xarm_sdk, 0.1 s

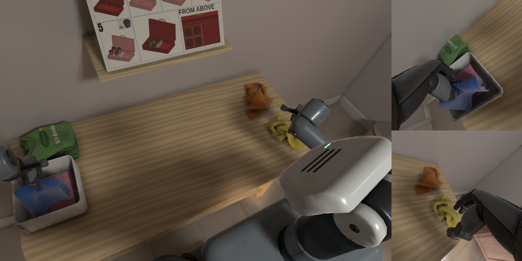R 402 -479 963, -1 2 -100, 56 -83 -2, 50, tips 17 13 123, 27 80 125, 6 80 125, -16 80 121. L 553 437 961, -29 1 -96, -96 5 29, 3, tips 11 -41 121, 25 -58 124, 6 -63 124, -13 -57 121. Base. Camera 66 227 1757, 48 -34 -81, -46 -88 10
right.set_servo_cartesian([402.1, -478.5, 962.7, -179.0, -0.3, 34.0])
right.set_gripper_position(444)
right.move_thumb(17.1, 13.4, 123.3)
right.move_index(26.6, 80.1, 124.6)
right.move_middle(5.6, 79.9, 124.6)
right.move_ring(-15.6, 80.5, 121.3)
left.set_servo_cartesian([553.1, 436.8, 960.9, 163.4, 0.0, -92.9])
left.set_gripper_position(26)
left.move_thumb(11.4, -41.1, 121.1)
left.move_index(24.5, -58.1, 124.0)
left.move_middle(5.6, -62.8, 124.4)
left.move_ring(-13.5, -56.9, 121.2)
base.move(0.0, 0.0, 0.0)

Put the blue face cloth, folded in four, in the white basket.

right.set_servo_cartesian([402.0, -478.7, 962.7, -179.0, -0.3, 34.0])
right.set_gripper_position(447)
right.move_thumb(16.3, 14.0, 123.3)
right.move_index(26.3, 80.3, 124.6)
right.move_middle(5.6, 80.0, 124.6)
right.move_ring(-15.3, 80.7, 121.3)
left.set_servo_cartesian([544.5, 437.0, 950.6, 161.4, 0.0, -92.9])
left.set_gripper_position(3)
left.move_thumb(21.3, -70.7, 105.8)
left.move_index(22.7, -40.6, 116.4)
left.move_middle(5.6, -51.0, 119.4)
left.move_ring(-13.5, -55.8, 121.1)
